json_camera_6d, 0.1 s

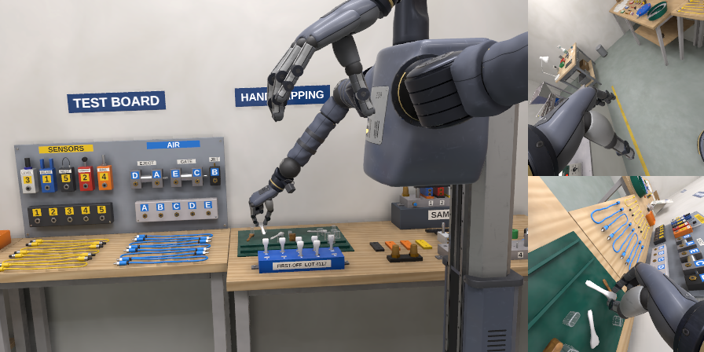R -10 162 1676, 1 90 43, -99 8 -13, 5, tips 15 33 124, 15 61 126, 7 45 62, -10 43 56, -22 41 51. L 76 -87 618, 4 99 17, 100 -4 4, 96, tips 15 12 123, 21 -106 124, 4 -106 125, -13 -107 122, -28 -104 102. Base. Camera 505, -4 -99 -17
{"right": {"position": [-0.010, 0.162, 1.676], "rotation": [0.150, 0.428, -0.891, -0.989, 0.076, -0.130], "gripper": 0.005, "thumb": [0.015, 0.033, 0.124], "index": [0.015, 0.061, 0.126], "middle": [0.007, 0.045, 0.062], "ring": [-0.010, 0.043, 0.056], "little": [-0.022, 0.041, 0.051]}, "left": {"position": [0.076, -0.087, 0.618], "rotation": [-0.043, -0.164, 0.986, 0.998, -0.042, 0.037], "gripper": 0.096, "thumb": [0.015, 0.012, 0.123], "index": [0.021, -0.106, 0.124], "middle": [0.004, -0.106, 0.125], "ring": [-0.013, -0.107, 0.122], "little": [-0.028, -0.104, 0.102]}, "base": [0.000, 0.000, 0.000]}

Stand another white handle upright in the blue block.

{"right": {"position": [-0.011, 0.150, 1.646], "rotation": [0.150, 0.543, -0.826, -0.989, 0.082, -0.125], "gripper": 0.000, "thumb": [0.016, 0.045, 0.121], "index": [0.017, 0.048, 0.122], "middle": [0.007, 0.044, 0.063], "ring": [-0.010, 0.043, 0.056], "little": [-0.021, 0.041, 0.051]}, "left": {"position": [0.075, -0.087, 0.619], "rotation": [-0.044, -0.165, 0.985, 0.998, -0.042, 0.037], "gripper": 0.096, "thumb": [0.015, 0.012, 0.123], "index": [0.021, -0.106, 0.124], "middle": [0.004, -0.106, 0.125], "ring": [-0.013, -0.107, 0.122], "little": [-0.028, -0.104, 0.102]}, "base": [0.000, 0.000, 0.000]}
